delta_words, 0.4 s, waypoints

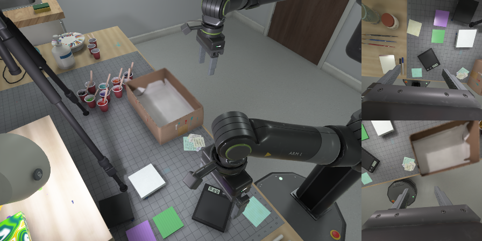R 88 490 716, -5 100 0, -37 -2 93, 66. L 90 528 259, 0 100 0, -50 0 86, 110. Camera 802, 0 73 68, 100 0 0

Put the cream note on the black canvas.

R left 12 down 45 near 78 tipnear 2 cw 11 tipleft 7 close 35 L near 2 tipaway 0
